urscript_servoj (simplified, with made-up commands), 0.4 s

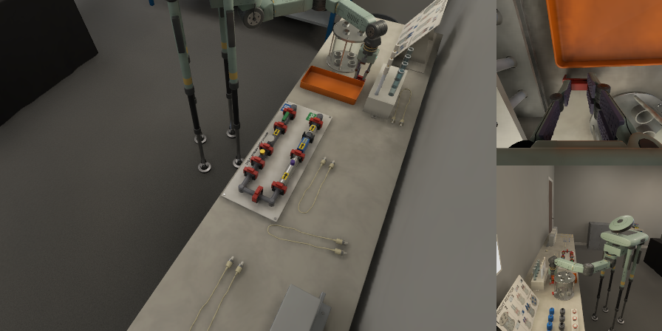R joints -7 95 91 79 84 90 61, 733 -322 48, 0 0 -100, -74 67 0, 27. Torso joints 618. Base. Camera -80 -1505 1080, 11 58 -81, 98 -19 -1
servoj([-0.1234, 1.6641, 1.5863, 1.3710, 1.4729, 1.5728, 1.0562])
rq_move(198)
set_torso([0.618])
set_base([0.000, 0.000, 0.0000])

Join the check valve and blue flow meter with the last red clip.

servoj([-0.1148, 1.7123, 1.5501, 1.3614, 1.4335, 1.6189, 1.0520])
rq_move(255)
set_base([0.000, 0.000, 0.0001])
